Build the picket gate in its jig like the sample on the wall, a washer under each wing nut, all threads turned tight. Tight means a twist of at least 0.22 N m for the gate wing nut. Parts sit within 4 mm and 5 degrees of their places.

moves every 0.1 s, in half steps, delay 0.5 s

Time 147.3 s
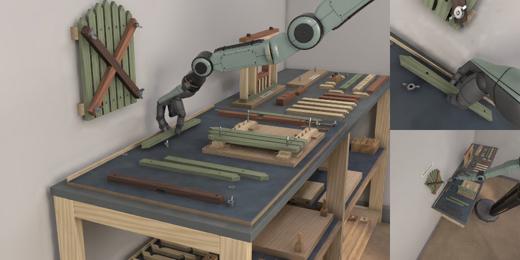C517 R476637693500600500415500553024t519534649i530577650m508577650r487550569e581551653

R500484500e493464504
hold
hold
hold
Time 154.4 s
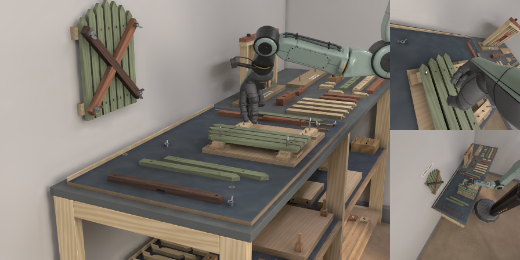C517 R540618656504599484477517596036t519528648i531584650m508584650r487549580e634569628

R480502470504444507500
R482504469502442508500
R482504469500442508500
R480504470500442508500
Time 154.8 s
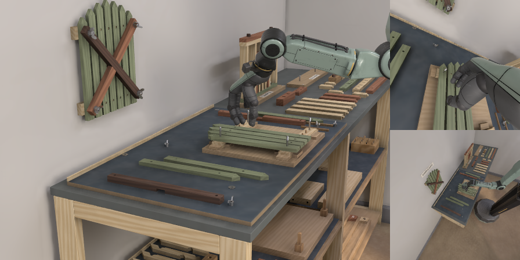C517 R535618649507599491437511577036t519528648i531584650m508584650r487549580e638570628

R480506470500442508500
R480506470500442508500
R481508472498442509500
R481508472496442509500
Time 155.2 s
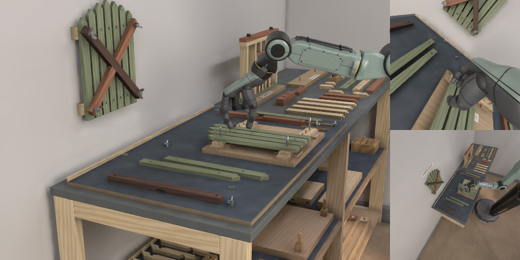C517 R531618643506600497413507548036t519528648i531584650m508584650r487549580e642570628

R480510470496442507500
R478512470496442507500
R478514470495442505500
R478514470493442506500
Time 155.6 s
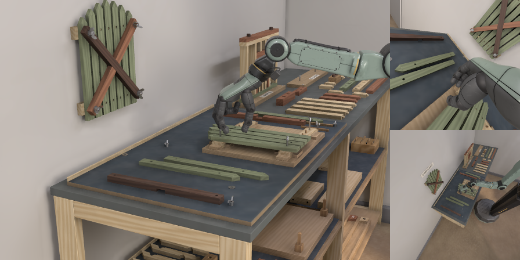C517 R526620635500600501400500500036t519528648i531584650m508584650r487549580e641570628

R476516469493442506500
R475518467493444504500
R472520464492452502500
R471524460494464501500
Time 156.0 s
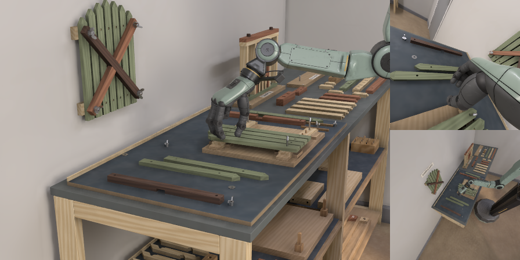C517 R521622629494600498410494456036t519528648i531584650m508584650r487549580e634569631

R477526465498482500500
R485524475498494500500
R493514489
hold
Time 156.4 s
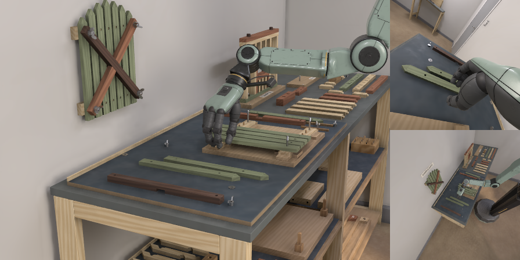C517 R516626621492599492438489423036t519528648i531584650m508584650r487549580e619565634

R500500500
hold
R500502500m500499500
R500508500500502500500t500503500i500499500m500498499r500500499
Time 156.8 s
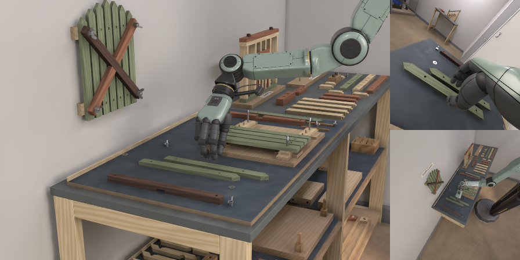C517 R511631614494599488452486413036t519528648i531584650m508584650r487549580e607560635

R498516500t500501500i500500501m500499500r500499500
R498522500r500499500
R498522500t500499500r500500501
R500520500
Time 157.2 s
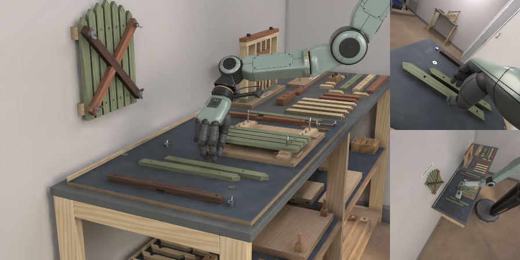C517 R510632614493599488452486414036t519528648i531584650m508584650r487549580e607560635

R500516500i500500499
R500508502504500499500
R503502505509500496500
R503504505511500493500
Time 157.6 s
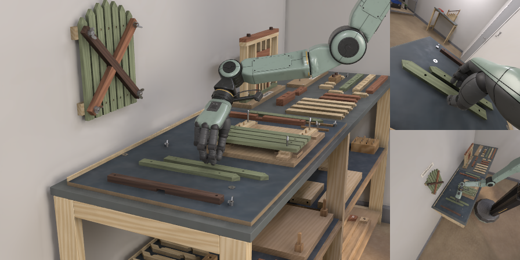C517 R510635614493599488451486414034t519530648i531584650m508583650r487548580e606559635

R503504505511500493500
R503502505511500495500
R503502505511500495500
R503502503507500496500
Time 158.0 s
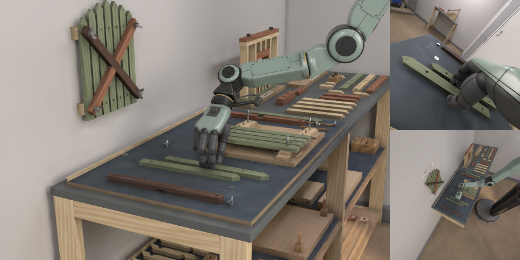C517 R510638614494599489451487414035t520529648i531583650m508583650r487548580e604559635

R500502500
hold
hold
Rt500501500m500498500
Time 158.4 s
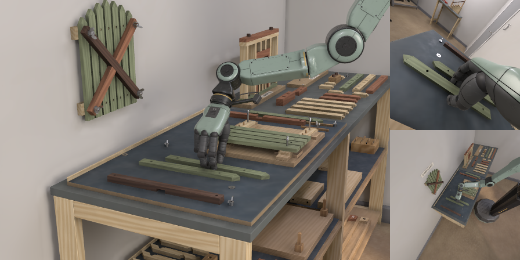C517 R511639615498600497451496413035t520530648i531584650m508583650r487548580e604558634

Rt500504500i500496500m500495500
hold
Rt500504500m500495500
Rt500504500i500496500m500494500
Rt500504500i500496500m500494500
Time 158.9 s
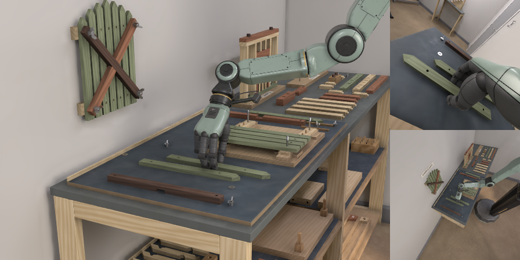C517 R511639616500600500451500413035t520529648i531584650m508583650r487548580e604558634

Rt499500500m500499499
Rt500501500i500501500m500498499
Rt500509498i499498499m500495498r500500498
Rt501516496i499495498m500492497r500500496
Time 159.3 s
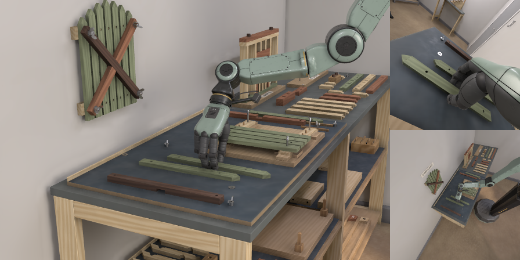C517 R511639616500600500451500413029t520531649i531580650m508578650r487548580e604558634

Rt502521494i499491498m499489496
Ri499492498r500500496
Rr500500497
Rr500500497
Rr500500497
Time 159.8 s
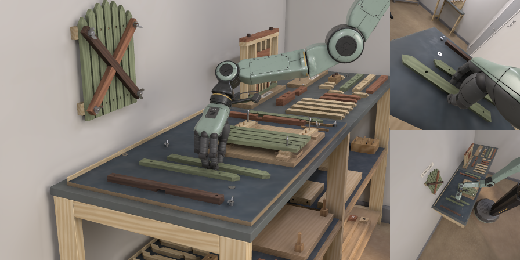C517 R511639616500600500451500413026t520532649i531578650m508577650r487548580e604558633

R500498500r500501497
R502484501
R503464505500502500500t501519495r500501497
R509444512500506500500
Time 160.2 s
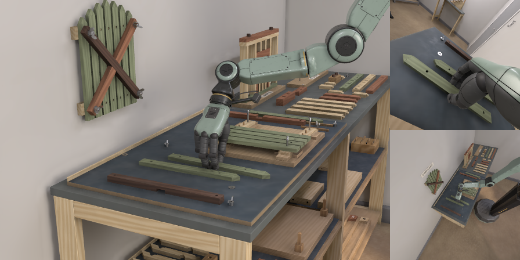C517 R511639616500600500451500413024t520533648i531577649m508576650r487548574e604558634

R513434519500514500500r500501497
R516440521501532498500
R514448523503548495500
R516458525505556495500r500502499
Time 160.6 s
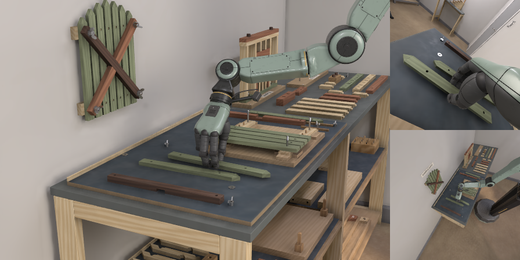C517 R511637616500600500450500413024t520534648i531577649m508576650r487549571e604559633

R516464525503556497500
R519470528503556497500
R522476532503556495500
R522482532503556495500
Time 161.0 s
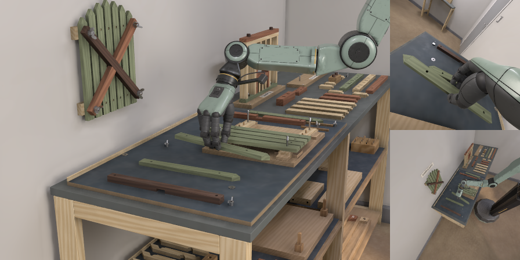C517 R514624620501600501436501423024t520534648i531577649m508576650r487550568e613563633

R521486534503554495500
R521490534501554496500
R523494533500556494500
R523498533500556494500
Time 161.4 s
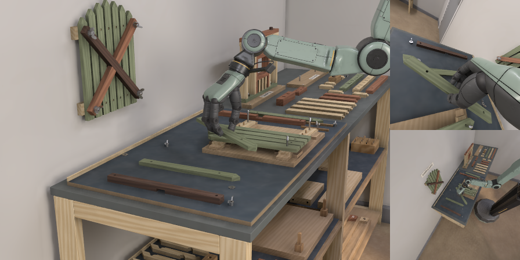C517 R519616626504600502410505457024t520534648i531577649m508576650r487552567e625567631

R523498535501556496500
R523500535500556494500
R523502533499554494500
R523502533499554494500
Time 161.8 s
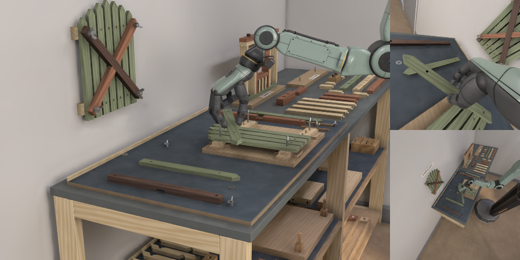C517 R524613634508600499400508498024t520534648i531577649m508576650r487552567e632569629

R523502533499556494500
R523504533499556496500
R523506535499556496500
R525506535497556495500
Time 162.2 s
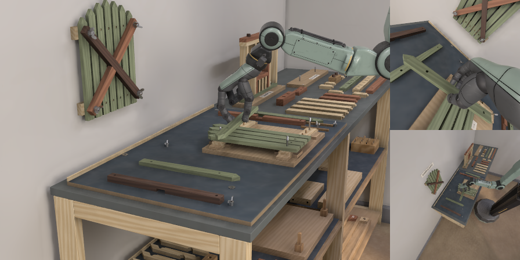C517 R529613641511599494409512540024t520534648i531577649m508576650r487552567e636570628

R525506535497554495500
R525508535497554497500
R525510535495556497500
R526510537495556497500
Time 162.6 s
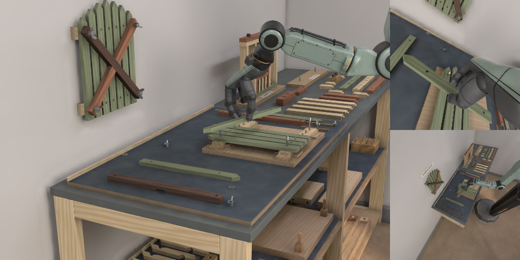C517 R534613648510599488434515574024t520534648i531577649m508576650r487552567e636570628

R526512537496554499500
R528512536496554499500
R528514538496556499500
R529516540496556499500
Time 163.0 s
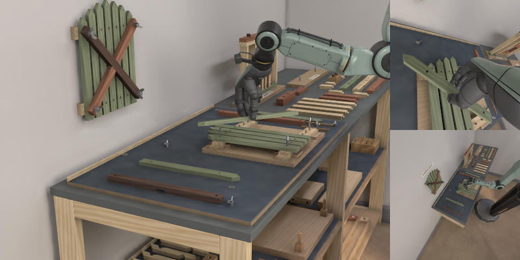C517 R540615656505598481471519594024t520534648i531577649m508576650r487552567e634569629

R531518542498552499500
R534524545498538500500t500519495m500491497
R534528545498524500500
R527526534500512500500
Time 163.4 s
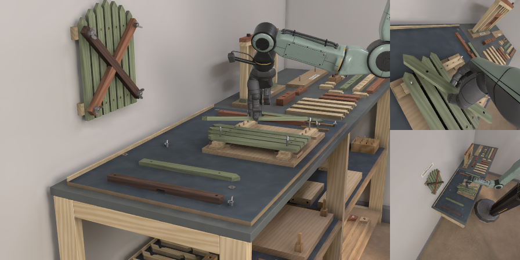C517 R545618664496597477512524596024t520534648i531577649m508576650r487552567e632569631

R518522522
R509514510
hold
hold
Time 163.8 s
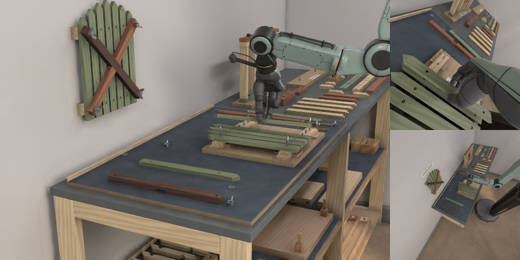C517 R552623673488597477543526586024t519534648i531577649m508576650r487552567e631569633

hold
hold
R498502500500498498500
R498506499500496498500
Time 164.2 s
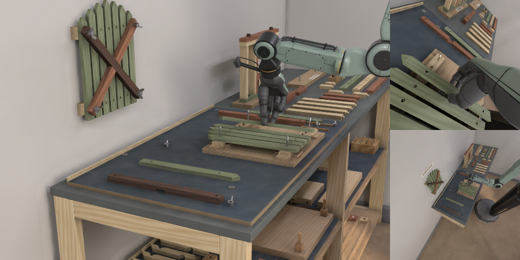C517 R555627678487597477546526585024t519534648i531577649m508576650r487552567e633569634

R498506499
R500506500
R502506500
R502506500
R500506500
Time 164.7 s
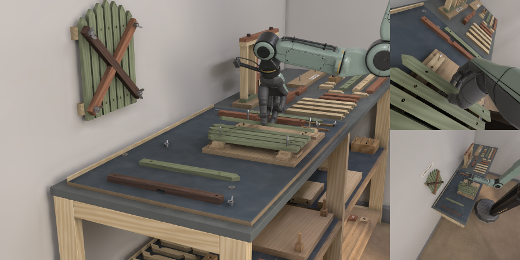C517 R555627678488597477546526585024t519534648i531577649m508576650r487552567e633569634

R500506500
hold
hold
hold
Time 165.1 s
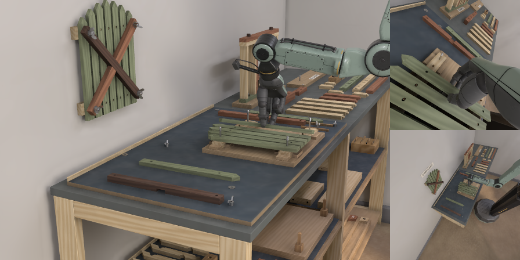C517 R555628678489597477545526586024t519534648i531577649m508576650r487552567e633569634

Rt501509498i500496499m500495498
Rt499500500i500499500m500499500
Rt500499500i500501500m500501500
hold
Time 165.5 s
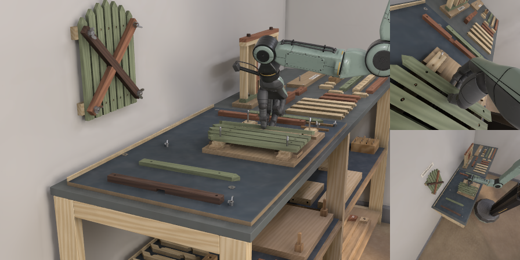C517 R555629678489597477545526586024t519534648i531577649m508576650r487552567e633569634

Rt500500499i500501500m500501500
Rt500499500i500501500m500501500
Rt500495500i500506500m500507499r500498505
Rt500496500i500505500m500506499r500499506
Rr500499506
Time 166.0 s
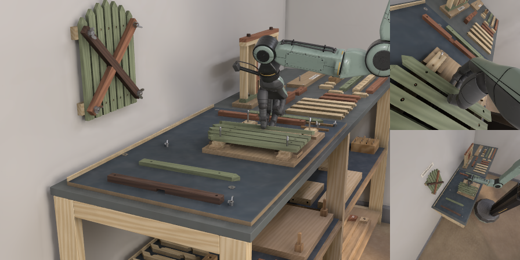C517 R555629678489597477545526586027t519532649i531578650m508578651r487552567e633569634

Rr500499506
Rt501500500r500498505
Rr500498505
hold
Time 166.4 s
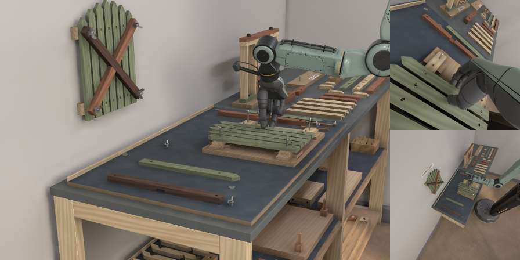C517 R555629677489597477545526586032t519530649i531581650m508581650r487551570e633569634

hold
R500482500t500499500i500502500m500501500r500500501
R498462499500498500500
R489450488502494500500m500501500
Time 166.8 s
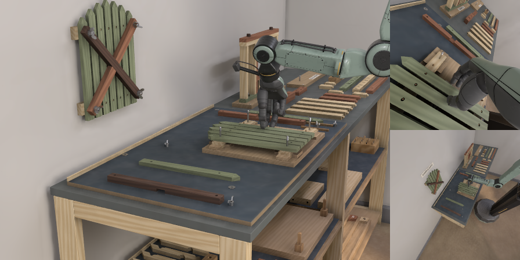C517 R555629677489597477545526586036t519528648i531583650m508584650r487549577e633569634

R477450475502488500500
R468468463501470498500
R462488456503452497500
R460496454504444499500
